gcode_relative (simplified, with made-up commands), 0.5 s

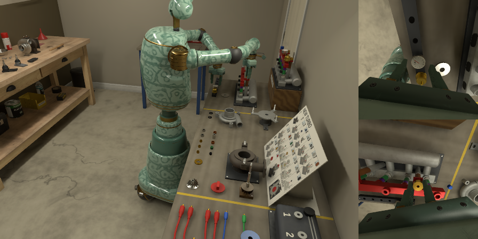R 542 42 179, -1 -1 -100, 5 -100 1, 24. L 362 198 70, 0 0 -100, 77 -64 0, 56. Base. Camera -70 -1654 851, 7 86 -50, 100 -8 0

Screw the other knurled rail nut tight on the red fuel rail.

T1 G91 G1 X0.7 Y0.5 Z-3.1 A0.0 B-0.5 C-17.2 S0.7
